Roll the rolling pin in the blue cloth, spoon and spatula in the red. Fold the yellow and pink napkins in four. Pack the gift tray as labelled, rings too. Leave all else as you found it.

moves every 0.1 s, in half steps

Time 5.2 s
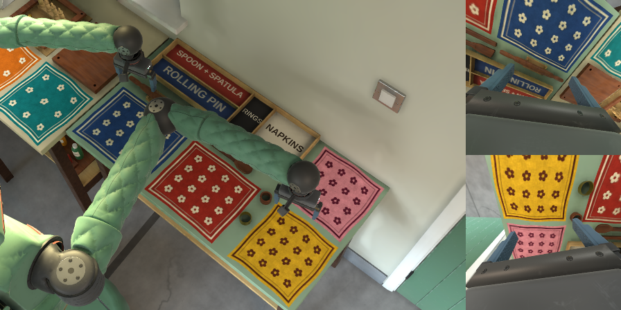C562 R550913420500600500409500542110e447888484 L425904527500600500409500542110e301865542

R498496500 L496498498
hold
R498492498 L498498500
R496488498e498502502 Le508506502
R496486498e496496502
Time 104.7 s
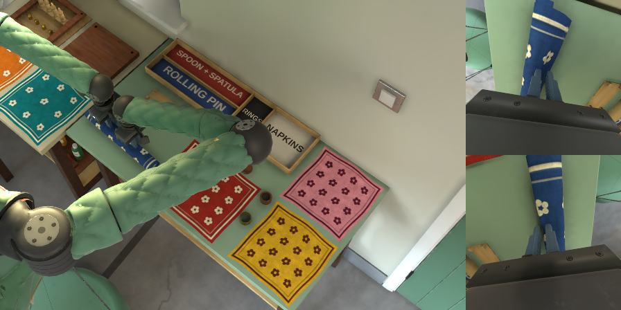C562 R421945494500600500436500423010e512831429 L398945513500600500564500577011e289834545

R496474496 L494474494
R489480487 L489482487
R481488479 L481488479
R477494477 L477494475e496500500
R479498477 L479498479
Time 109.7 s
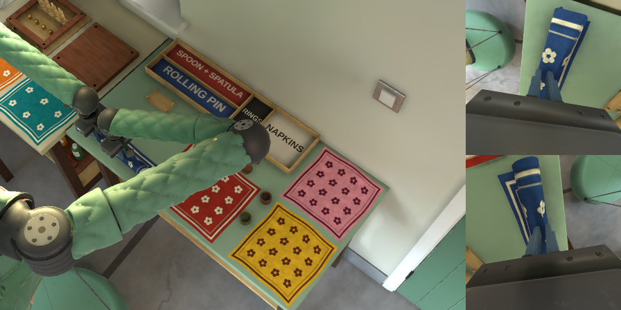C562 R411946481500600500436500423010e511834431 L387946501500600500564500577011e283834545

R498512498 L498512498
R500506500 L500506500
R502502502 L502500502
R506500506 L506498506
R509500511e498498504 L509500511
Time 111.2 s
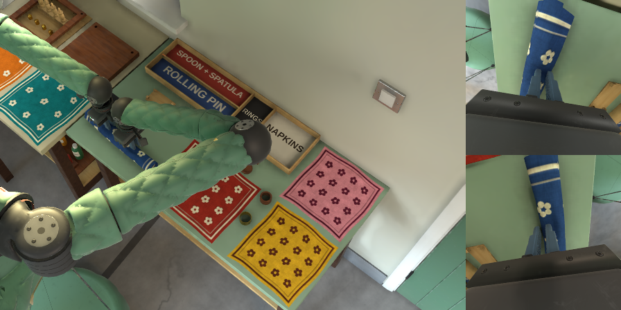C562 R420946492500600500436500423010e511832430 L397947512500600500564500577011e289834545

R507504510 L504504508
R504504508 L502504506
R500502502
hold
hold
hold
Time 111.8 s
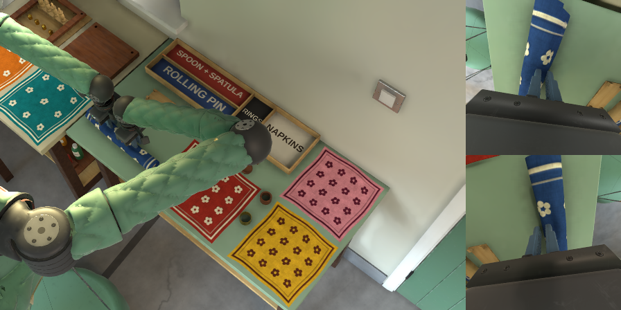C562 R421947494500600500436500423010e512832430 L398947513500600500564500577011e290834545

L496496498
L494488498
L494482496
L492482492
L483488479
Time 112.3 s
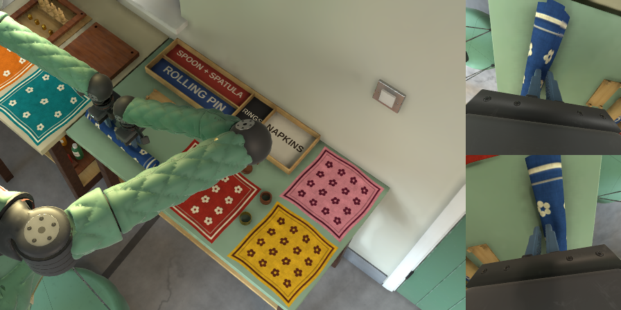C562 R421947494500600500436500423010e512832430 L397944512500600500564500577011e289833545

L474494471
L477504475
L489512489
L494516496e510512499
L496514498
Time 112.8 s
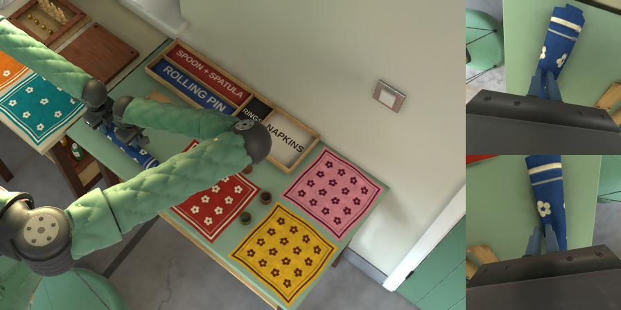C562 R421947494500600500436500423010e512832430 L393946508500600500564500577011e287834545

L498508498
hold
R498494498
R498488498
R496482498
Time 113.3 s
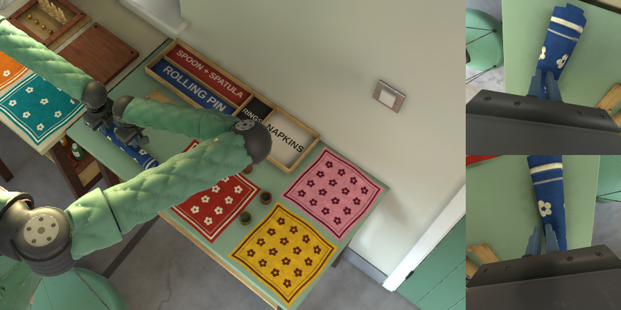C562 R421946493500600500436500423010e512832429 L393947508500600500564500577011e287834545

R492482494
R483488481
R474496469e493504510
R479504475
R489510489
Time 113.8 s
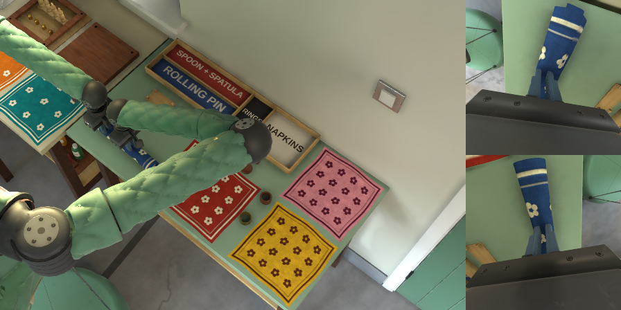C562 R417944489500600500436500423010e512831430 L393947508500600500564500577011e287834545

R494514496
R498514498
R498508498
R498502498
R500502500 L500502500
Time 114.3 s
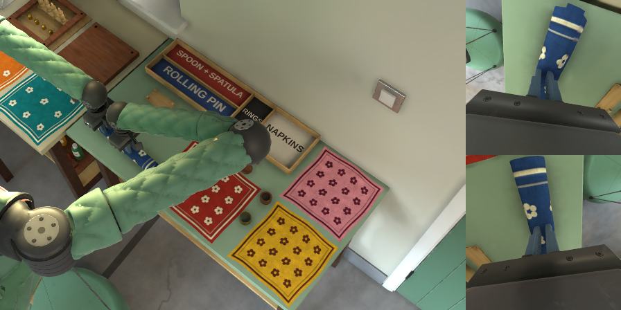C562 R416947488500600500436500423010e511833430 L393947508500600500564500577011e287834545

R504502502 L502502504
R506502506 L506502508
R509502511 L509502511
R513502515 L511502515
R515502517 L513504517
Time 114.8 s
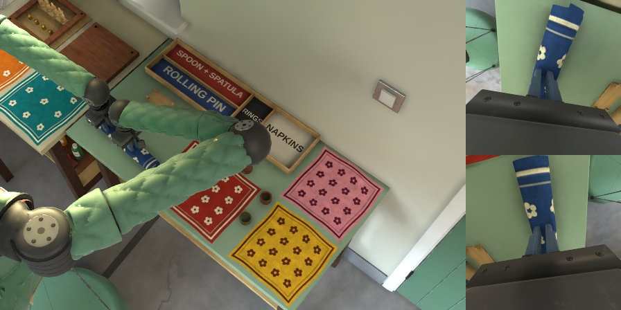C562 R418946491500600500436500423010e511832430 L396946510500600500564500577011e288834545

R515504519 L513504519
R515504519 L513504519
R515502521e498498506 L515502521
R515502521e493496512 L513502521
R515502519e496502508 L513502519e518502499
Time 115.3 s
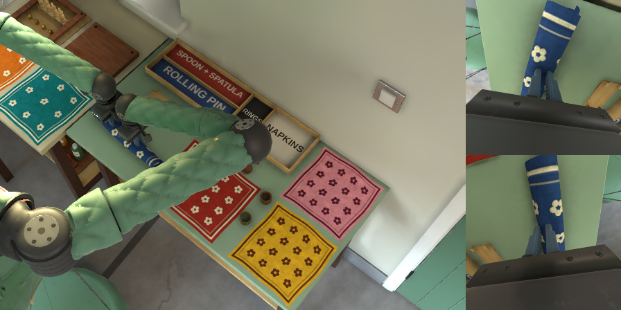C562 R423947496500600500436500423010e511831430 L400947516500600500564500577011e291835545

R513502519 L513500519
R511500515 L511500517
R509500513 L507502512
R506500508 L506502508
R504500506 L502502506
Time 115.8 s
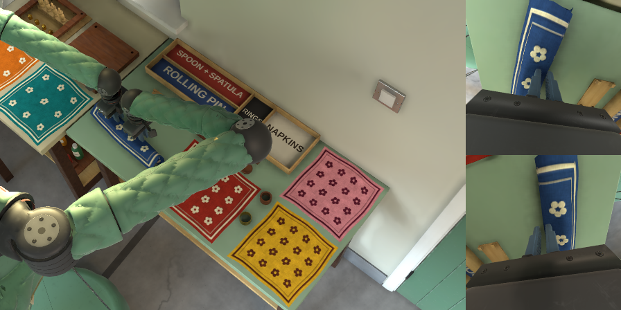C562 R426947500500600500436500423010e512831430 L404947520500600500564500577011e293834545

hold
hold
hold
hold
hold
R496490498
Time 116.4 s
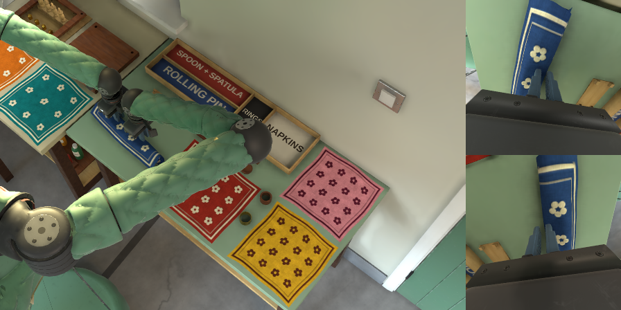C562 R427947501500600500436500423010e512831430 L404947520500600500564500577011e293834545

R496484498
R496480496
R492480492
R477486475
R464496460e493506510
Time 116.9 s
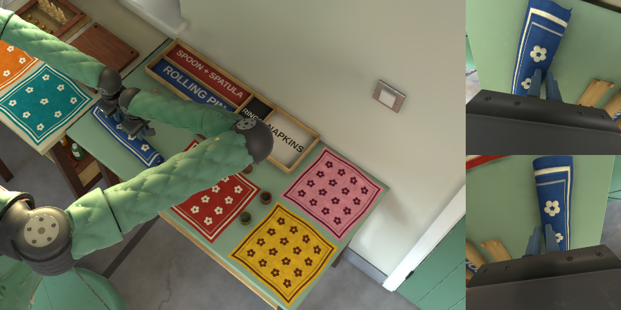C562 R425943498500600500436500424010e512829429 L404947520500600500564500577011e293834545

R472506468
R485512485
R494516496
R498516498
R498508498
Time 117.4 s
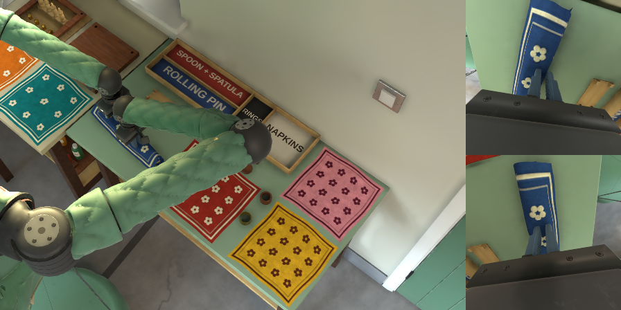C562 R421947494500600500436500423011e512832430 L404947520500600500564500577011e293834545

L498500500
L498494498
L496486498
L496480498
L494480494
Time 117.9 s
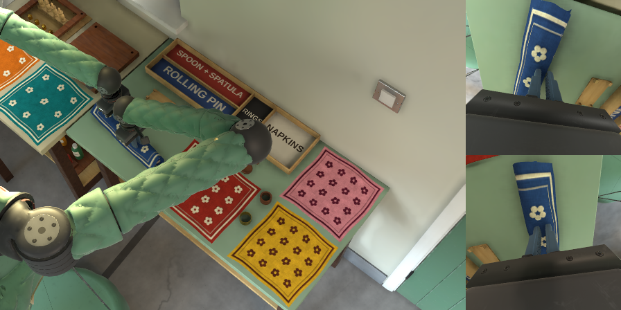C562 R421947494500600500436500423011e512832430 L403945520500600500564500577011e293833545

L483486481
L475494473
L479506479
L489512489
L496516496e510512499
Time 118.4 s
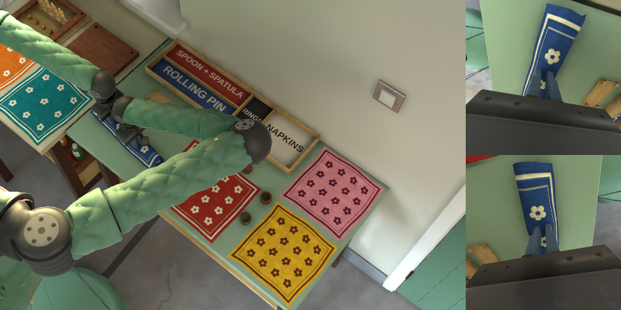C562 R421947494500600500436500424011e512832430 L400945515500600500564500577011e290833545

L498516498
L498508498
hold
R498500500 L498502500
R502500504 L500502502
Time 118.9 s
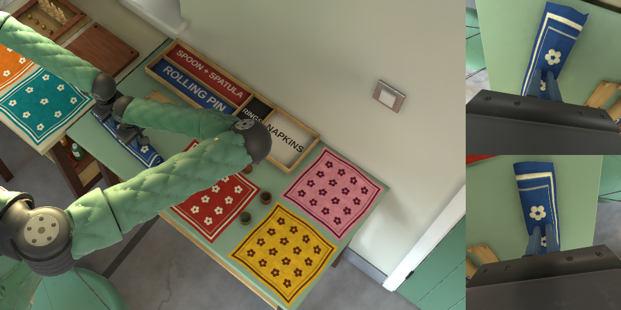C562 R421947494500600500436500424011e511832430 L400947515500600500564500577011e291834545

R506500508 L502502504
R507500510 L506500508
R511500515 L507500510
R515500517 L509502515
R517500521 L511502517
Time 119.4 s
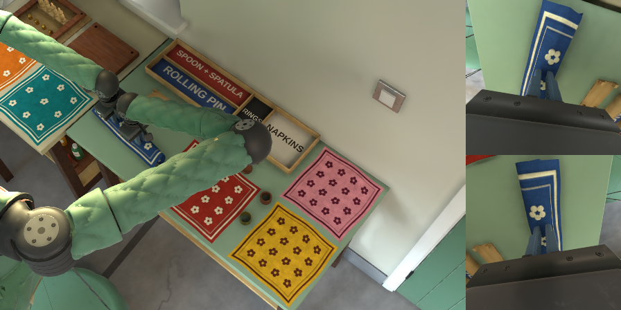C562 R424947497500600500436500423010e512831430 L402947518500600500564500577011e292834545

R517500521 L513500517
R517500521e493502510 L513500517
R517500521e493502510 L513502517
R515502521e496504508 L511502515
R515502519e493506510 L509502515
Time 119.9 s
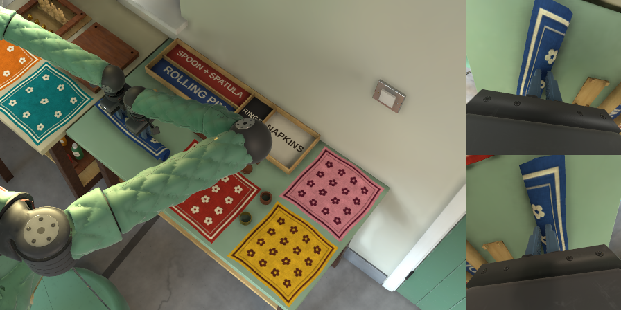C562 R429947503500600500436500423011e512830430 L406947523500600500564500577011e295835545

R511502517 L507502512
R507502512 L505502510
R506502508 L504502508
R504502506
L498502502
